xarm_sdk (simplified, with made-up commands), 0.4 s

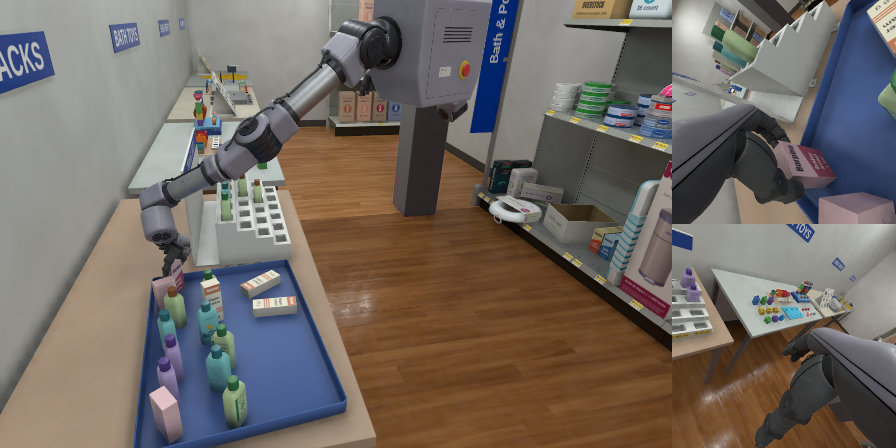R 432 -248 468, 0 0 -100, 100 0 0, 96, tips 15 -12 123, 26 105 124, 5 106 125, -16 106 122, -40 102 103. L 310 669 87, 27 20 -94, -60 80 0, 51, tips 15 -10 125, 23 -75 126, 5 -76 125, -11 -40 66, -27 -38 59. Base. Camera -758 1012 742, 66 -60 -44, -66 -75 3
right.set_servo_cartesian([432.5, -248.4, 468.1, -180.0, 0.0, 90.0])
right.set_gripper_position(850)
right.move_thumb(15.0, -12.0, 123.1)
right.move_index(25.9, 105.4, 124.4)
right.move_middle(5.0, 106.3, 125.3)
right.move_ring(-16.1, 106.2, 121.7)
right.move_little(-39.7, 102.0, 103.2)
left.set_servo_cartesian([310.1, 668.5, 87.4, 179.9, 20.0, -143.4])
left.set_gripper_position(454)
left.move_thumb(15.1, -9.5, 124.6)
left.move_index(23.0, -75.2, 125.9)
left.move_middle(5.0, -76.5, 125.3)
left.move_ring(-11.3, -40.2, 65.7)
left.move_little(-27.1, -37.7, 59.1)
base.move(0.0, 0.0, 0.0)

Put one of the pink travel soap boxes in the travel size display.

right.set_servo_cartesian([432.6, -248.2, 468.1, -180.0, 0.0, 90.0])
left.set_servo_cartesian([309.1, 681.2, 106.1, 179.5, 21.1, -143.1])
left.set_gripper_position(296)
left.move_thumb(16.2, -24.2, 123.5)
left.move_index(23.0, -70.4, 124.9)
left.move_middle(5.0, -68.9, 124.1)
left.move_ring(-11.3, -40.2, 62.7)
left.move_little(-27.1, -37.7, 55.7)
base.move(-0.1, 0.0, 0.0)
